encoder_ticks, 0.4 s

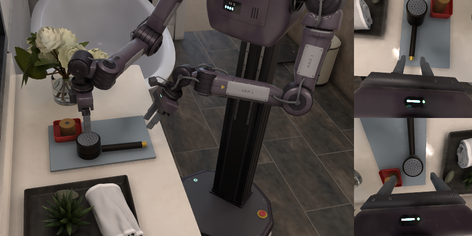R joints 24 17 -15 78 71 -113 161, 523 -321 162, 0 0 -100, 67 74 0, 94. L joints 20 8 -73 95 -8 -65 43, 369 -177 125, 40 -37 -84, -68 -74 0, 39. Torso joints 898. Base. Camera 1317 484 1057, -68 -39 -62, -54 84 6
2319,2238,1872,2934,2855,767,3878,94,2278,2136,1217,3125,1962,1312,2533,39,898,0,0,2048

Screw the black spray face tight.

done
